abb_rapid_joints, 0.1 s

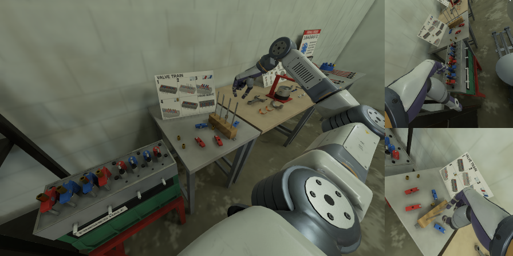R joints 106 98 -79 87 104 -84 -26, 411 -598 270, 0 0 -100, 95 30 0, 10, tips 15 28 124, 15 64 125, 6 44 74, -10 40 66, -21 39 60. L joints 65 64 -20 112 113 -102 -17, 409 285 320, 1 0 -100, -34 94 0, 96, tips 15 12 123, 21 -106 124, 4 -106 125, -13 -107 122, -28 -104 102. Torso joints 627. Base. Head -40 40. Camera 115 -55 548, 59 -49 -65, -64 -77 0
T_ROB_R: MoveAbsJ [105.6,98.4,-78.7,87.3,103.7,-83.7,-26.2], vmax, fine, tool0;
T_ROB_R: g_MoveTo 10.5;
T_ROB_R: Set_thumb [14.7,28.5,124.0];
T_ROB_R: Set_index [15.3,64.2,125.4];
T_ROB_R: Set_middle [6.2,43.6,74.0];
T_ROB_R: Set_ring [-9.7,40.0,66.1];
T_ROB_R: Set_little [-21.5,39.3,59.6];
T_ROB_L: MoveAbsJ [64.8,63.6,-20.2,112.1,112.8,-102.3,-17.2], vmax, fine, tool0;
T_ROB_L: g_MoveTo 96.0;
T_ROB_L: Set_thumb [15.0,12.0,123.1];
T_ROB_L: Set_index [21.1,-105.7,124.2];
T_ROB_L: Set_middle [4.0,-106.2,125.3];
T_ROB_L: Set_ring [-12.5,-106.9,121.5];
T_ROB_L: Set_little [-28.1,-104.4,102.2];
Set_torso [627.2];
Set_base [0.0,0.0,0.0];
Set_head [-39.8,40.2];

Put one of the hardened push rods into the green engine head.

T_ROB_R: MoveAbsJ [106.2,99.3,-81.0,88.1,103.9,-81.9,-26.6], vmax, fine, tool0;
T_ROB_R: g_MoveTo 10.0;
T_ROB_R: Set_thumb [14.7,28.6,124.0];
T_ROB_R: Set_index [14.7,64.8,125.5];
T_ROB_R: Set_middle [6.0,43.3,73.1];
T_ROB_R: Set_little [-21.4,39.3,59.7];
Set_base [0.0,-0.2,0.0];
